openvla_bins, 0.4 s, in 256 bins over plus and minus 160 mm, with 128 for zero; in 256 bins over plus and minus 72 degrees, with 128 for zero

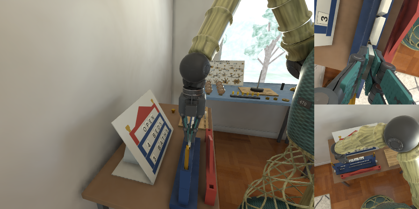R 117 104 527, 3 92 39, 96 8 -27, 7. Camera 515, -2 -92 -39

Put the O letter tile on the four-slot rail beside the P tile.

128 129 129 128 128 129 1
